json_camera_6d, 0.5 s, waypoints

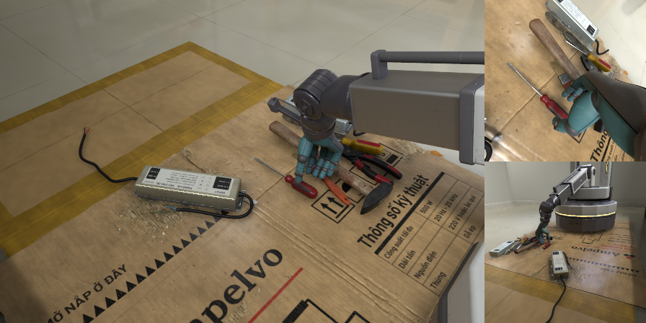R 141 26 853, -21 88 41, 56 -24 79, 46, tips 15 17 122, 21 78 123, 4 78 123, -12 78 119, -27 80 107. Camera 655, 0 -73 -68
{"arm": {"position": [0.141, 0.026, 0.853], "rotation": [-0.800, -0.401, 0.446, 0.561, -0.237, 0.793], "gripper": 0.046, "thumb": [0.015, 0.017, 0.122], "index": [0.021, 0.078, 0.123], "middle": [0.004, 0.078, 0.123], "ring": [-0.012, 0.078, 0.119], "little": [-0.027, 0.080, 0.107]}}

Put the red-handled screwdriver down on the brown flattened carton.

{"arm": {"position": [0.126, 0.021, 0.845], "rotation": [-0.775, -0.427, 0.465, 0.631, -0.530, 0.566], "gripper": 0.046, "thumb": [0.015, 0.017, 0.122], "index": [0.021, 0.078, 0.123], "middle": [0.004, 0.079, 0.123], "ring": [-0.012, 0.078, 0.119], "little": [-0.027, 0.080, 0.107]}}
